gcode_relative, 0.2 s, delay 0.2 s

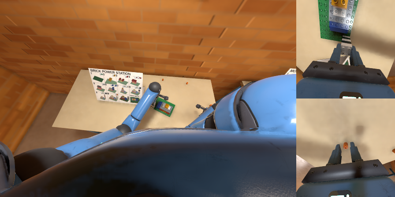R 201 -484 770, 0 0 -100, 75 -66 0, 30. L 397 -124 842, 0 0 -100, -76 66 0, 30. Base. Camera 91 -14 1582, 42 -9 -90, -22 -98 0

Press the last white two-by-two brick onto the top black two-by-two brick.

T1 G91 G1 X0.8 Y0.2 Z-1.7
T2 G91 G1 X0.0 Y0.0 Z0.0 A0.0 B0.0 C0.0 S0.0
